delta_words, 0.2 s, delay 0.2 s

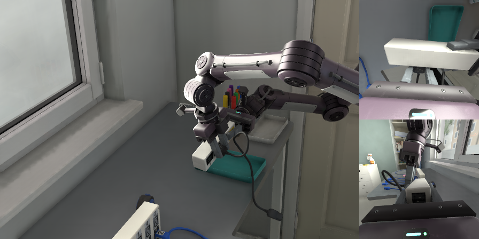R 101 739 1350, -56 0 -83, -83 -7 55, 45. L 96 755 1276, 31 95 10, 57 -26 78, 29. Camera 1690, -2 45 89, 100 4 0

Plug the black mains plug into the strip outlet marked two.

R left 3 up 1 away 3 cw 2 close 10 L left 1 away 1 tipaway 0 close 29
